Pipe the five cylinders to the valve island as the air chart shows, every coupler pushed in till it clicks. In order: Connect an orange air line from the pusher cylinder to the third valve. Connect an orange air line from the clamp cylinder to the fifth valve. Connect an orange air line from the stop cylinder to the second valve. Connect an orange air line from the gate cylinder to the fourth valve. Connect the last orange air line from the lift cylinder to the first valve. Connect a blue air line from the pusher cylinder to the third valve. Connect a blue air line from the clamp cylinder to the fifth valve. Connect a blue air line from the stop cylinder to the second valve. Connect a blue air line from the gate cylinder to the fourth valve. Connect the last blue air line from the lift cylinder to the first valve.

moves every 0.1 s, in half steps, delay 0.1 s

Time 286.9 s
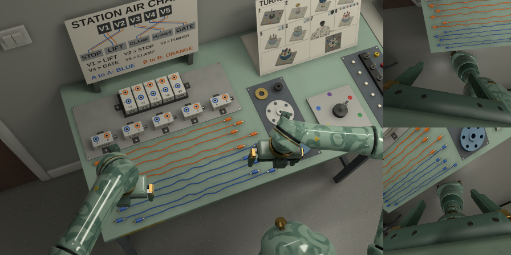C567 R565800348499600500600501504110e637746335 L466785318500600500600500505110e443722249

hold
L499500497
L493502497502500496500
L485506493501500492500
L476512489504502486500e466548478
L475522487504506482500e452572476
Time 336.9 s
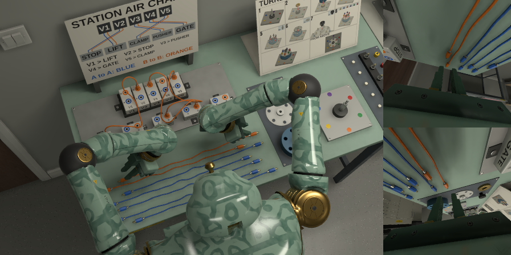C567 R559850395562576519472499596021e584767390 L455851354439574472543501410019e437769338

R514524497502492488500 L501522496497506507500
R505514498 L501514498499502502500
R501506498 L500506500
R500502500 L500502500
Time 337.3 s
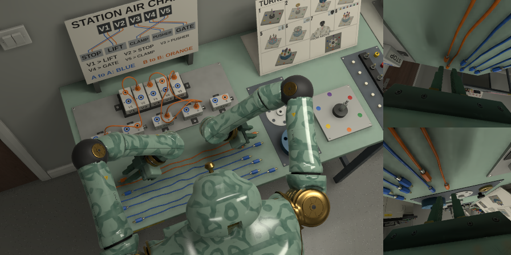C567 R563855395568569526465500594021e581771391 L455856353432568472537500407019e442773342

hold
L501500498
hold
hold
L484510498500498500500
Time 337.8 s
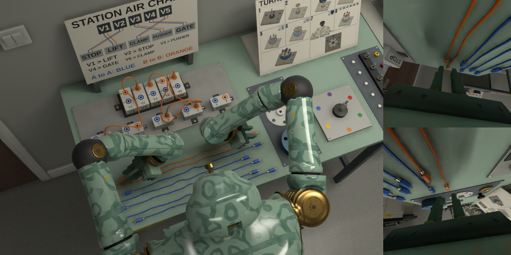C567 R563855395568569526465500594021e581771391 L455856353432568472537500407019e442773342

L469520497502494501500
L477524498
L493524497
L501516498
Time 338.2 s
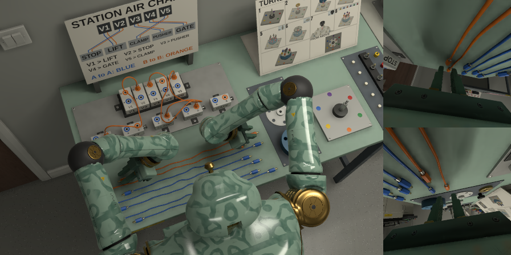C567 R563855395568569526465500594021e581771391 L451860353433568471540500408019e439776341

L500508500
L497504507
L495502513
L494500517
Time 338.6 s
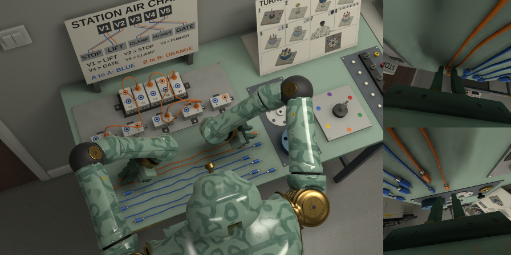C567 R563855395568569526465500594021e581771391 L451862353432568471540500408019e439778342

L494498515
L505500510
L514502503
L513502501
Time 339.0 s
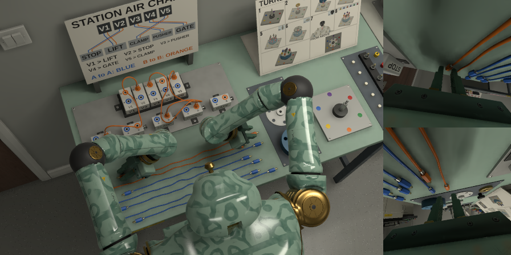C567 R563855395568569526465500594021e581771391 L450862356433568471540500408019e440779342

hold
L501500498
Le496508500
hold
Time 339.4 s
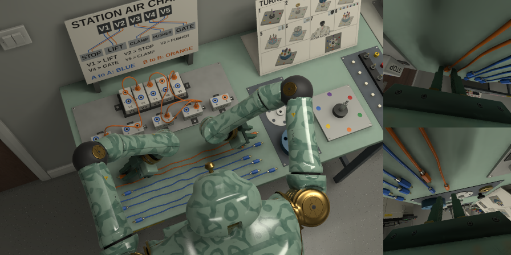C567 R563855395568569526465500594021e581771391 L452863357432568471540500408019e441779343

hold
R507514505 L501498498500518500500
R512532509e516540508 L503500497500532500500
R510534508e518548509 L503500499500524500500
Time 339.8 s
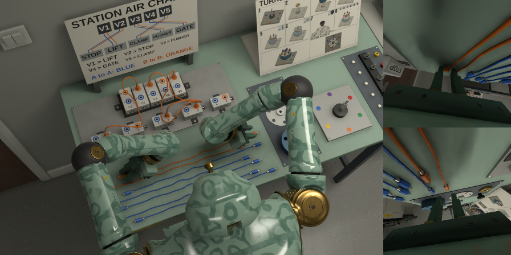C567 R563856395568569526465500594021e581772391 L452863356431568475535500406019e440780342

R505526504e515536506
R501520498 L498504499500502500500
R501512498 L501508498
R501506498 L501506498
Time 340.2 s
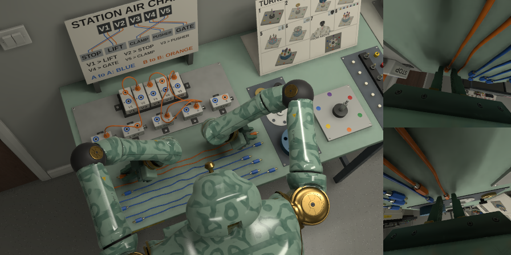C567 R565862397568569525465500594021e584780392 L452863357429568482524500403019e440780342

R500504500500500500479 L501504498500500500481
hold
hold
hold
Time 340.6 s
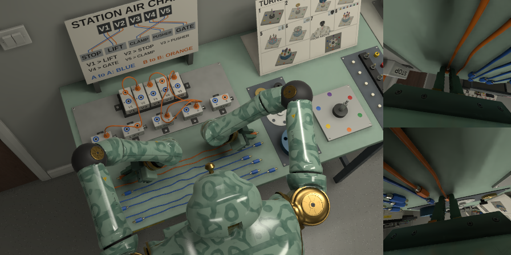C567 R565863396568569526465500594012e583780392 L452864356428567483524501403012e440781342

hold
L500504500
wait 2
R496492499499500504500 L506492502500498496500
R493482497499504508500 L512478507501496492500
R486468497496510516500 L519460518505488487500
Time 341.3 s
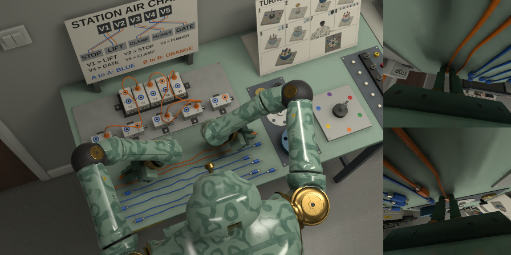C567 R564862396567570525465500594011e583780392 L453863357430569482525500403012e440780342

R482460495493516523500 L525450529509482478500
R480460501491524535500 L531444546513474466500
R479464509489530545500 L536442561518466458500
R480466518491534550500 L538444575524462454500
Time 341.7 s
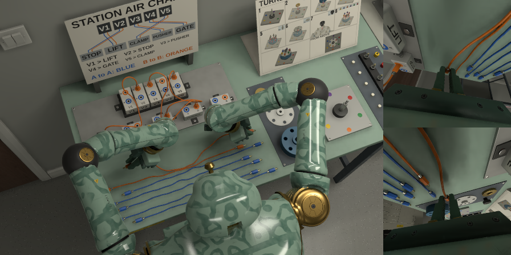C567 R560854396553584512479499598011e593775391 L459852365448583478540501408012e436774339

R478468524495534552500 L537448583528462455500
R477468526499534553500 L536450585532462456500
R477466527501536554500 L535450588535462458500
R478464530505536553500 L535456593539462459500
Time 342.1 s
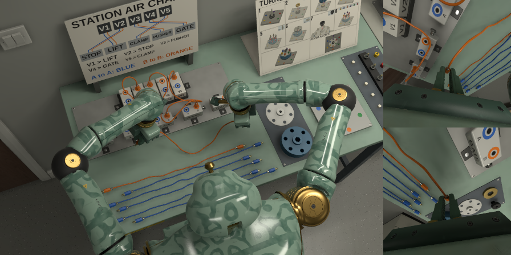C567 R555847402518598500506499600011e612775387 L467841383484598488565501424012e430772335

R477466532510534553500 L534466596540462462500
R476470536514534553500 L534480601543460465500
R476474540516534553500 L533490605546460470500
R476480545519534552500 L531498608549460474500
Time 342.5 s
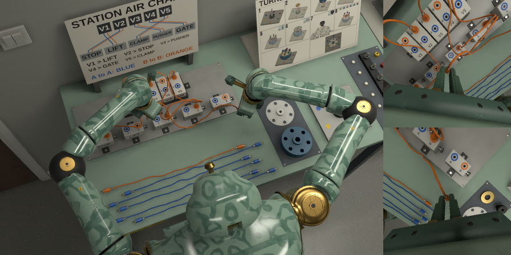C567 R550839410480598508532499595011e627780380 L474835404509598517584501447012e428776335

R478488547522536549500 L530502610552462477500
R477496549524534544500 L530506606550464481500
R477502549525530540500 L527508598547466484500
R479512543520522531500 L522518581538474489500
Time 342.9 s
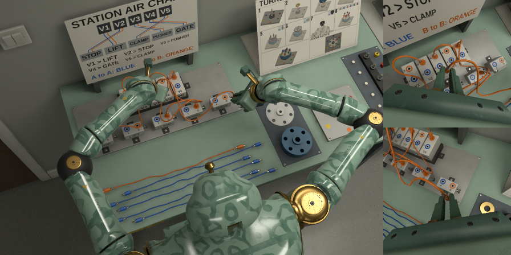C567 R545837421453583531555500583011e636786373 L480835427514584553596501472012e431783338

R481522533516516521500 L517526562526482493500
R483528521508508512500 L511530543514490497500
R485530511504502506500 L507530526507496498500
R489524506 L505524515
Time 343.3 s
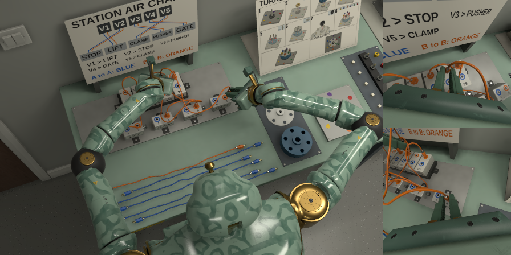C567 R542841428446572543563501578011e637791373 L482840440511574567599501484012e438790342

R492514503 L503516508502500501500
R495508502 L501506503
L500502500
L500502500
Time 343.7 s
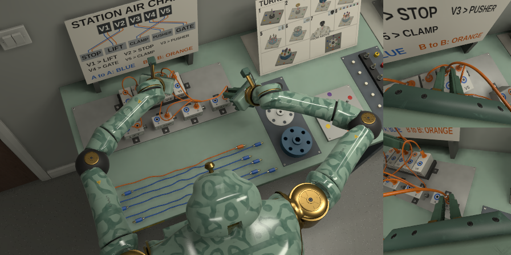C567 R540844429445571544563501578011e635792374 L483843442510573568599501484012e440793343

hold
hold
hold
hold
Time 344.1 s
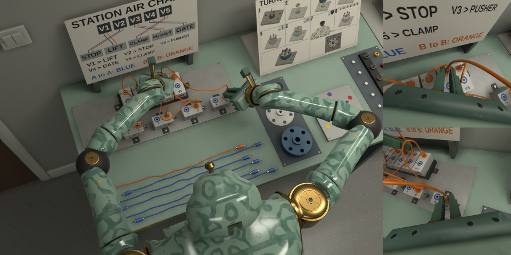C567 R540844429445572544563501578011e635792375 L483844442510573568599501484012e440793343

hold
hold
hold
hold
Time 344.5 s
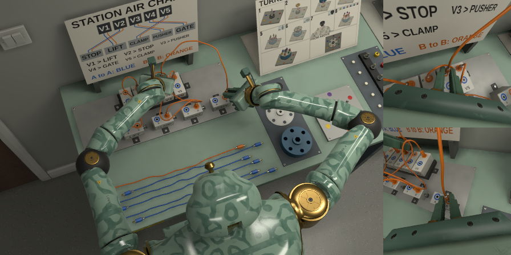C567 R540844429445572544563501578011e635792375 L483844442510573568599501484012e440793343

hold
hold
hold
hold
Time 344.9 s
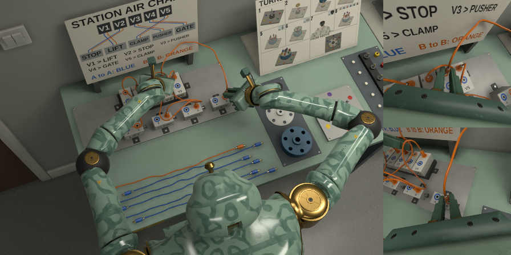C567 R540844429445572544563501578011e635792375 L483844442510573568599501484012e440793343

hold
hold
hold
hold
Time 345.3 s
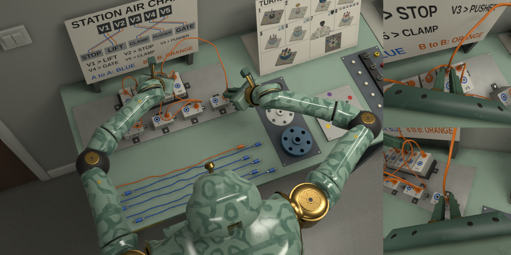C567 R540844429445572544563501578011e635792375 L483844442510573568599501484012e440793343

hold
hold
hold
hold
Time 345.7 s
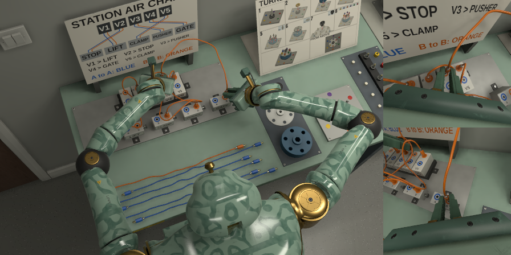C567 R540844429445572544563501578011e635792375 L483844442510573568599501484012e440793343

R500502500 L500502500
R500508500 L500506500
R501510498 L500508500
R501508498 L501508498
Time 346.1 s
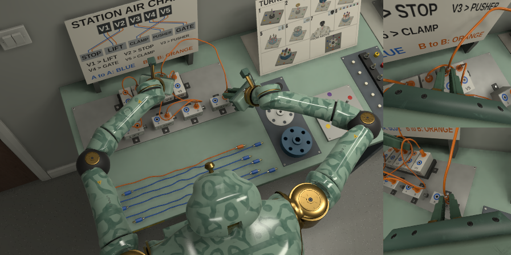C567 R540846429445572544563501578011e635793375 L483845442510573568599501484012e441793343

R501508498 L501508498
R498510499501500498500 L500508500
R500512500 L500510500
R501510498 L501510498
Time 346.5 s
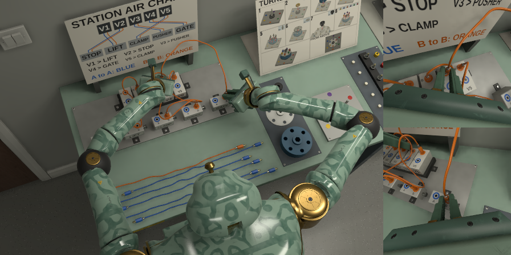C567 R540848429446572544563500578012e634794375 L483847442510573568599501484012e441795343

R501508498 L499512497
hold
hold
L501506498
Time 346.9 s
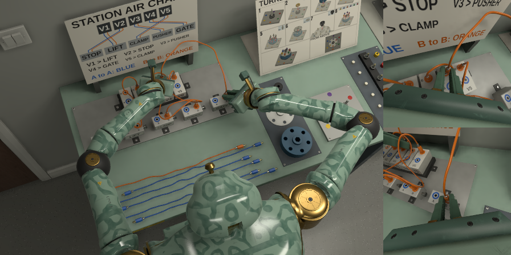C567 R540848429446571544563500578011e634794375 L483847442511572569599501484012e441795343

L501502498
L500500500
hold
hold
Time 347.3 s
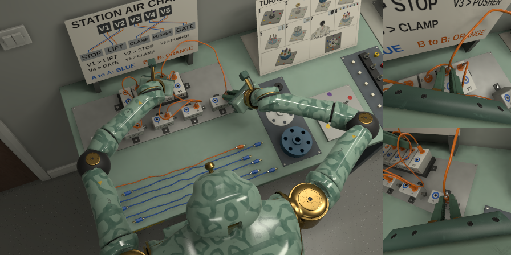C567 R540848429446571544563500578011e634794375 L483847442511573568599501484012e441795343

L499502497
L499504497
hold
L500506500
